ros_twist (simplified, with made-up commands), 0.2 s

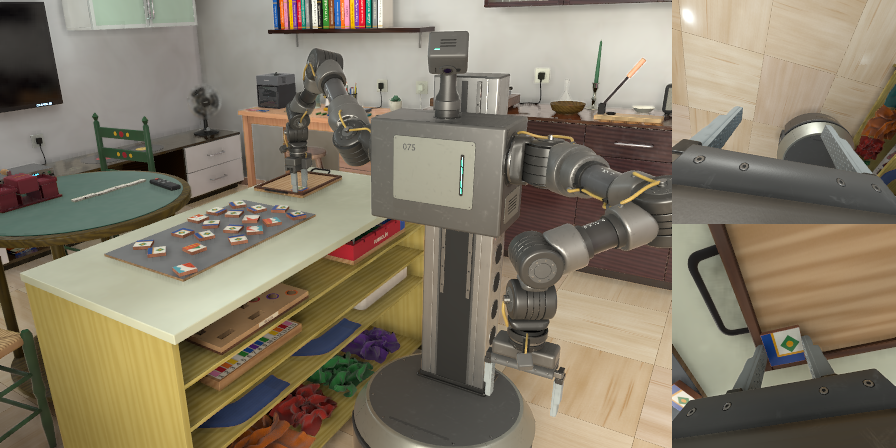R -233 -688 771, 0 0 -100, -100 -2 0, 49. L 480 344 686, 0 0 -100, 0 -100 0, 110. Base. Camera 1416 557 1375, -78 -52 -34, -54 84 -3

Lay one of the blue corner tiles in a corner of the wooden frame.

right_twist: {linear: {x: -0.002, y: 0.000, z: -0.002}, angular: {x: 0.00, y: 0.00, z: 0.00}}
right_gripper: {position: 0.061}
left_twist: {linear: {x: 0.000, y: 0.000, z: 0.000}, angular: {x: 0.00, y: 0.00, z: 0.00}}
left_gripper: {position: 0.110}
cmd_vel: {linear: {x: 0.000, y: 0.000}, angular: {z: 0.00}}
